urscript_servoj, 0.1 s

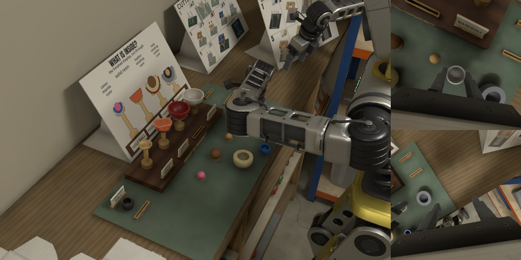R joints 113 80 -108 136 -100 86 75, 352 -308 172, 26 -9 -96, -34 -94 0, 74. L joints 81 -1 -98 81 67 -83 -84, 446 -75 49, 25 5 -97, 18 -98 0, 41. Torso joints 453. Base. Camera 54 1018 992, 35 -68 -65, -89 -46 0
servoj([1.9694, 1.4040, -1.8814, 2.3693, -1.7367, 1.5069, 1.3097]) # right
rq_move(83) # right
servoj([1.4133, -0.0220, -1.7067, 1.4212, 1.1717, -1.4422, -1.4621]) # left
rq_move(161) # left
set_torso([0.453])
set_base([0.000, 0.000, 0.0000])

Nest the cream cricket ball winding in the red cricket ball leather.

servoj([2.0079, 1.2084, -1.9364, 2.4030, -1.7194, 1.4489, 1.4632]) # right
servoj([1.4902, 0.0358, -1.6463, 1.4805, 1.2381, -1.5045, -1.4926]) # left
rq_move(174) # left
set_base([0.000, 0.000, 0.0002])
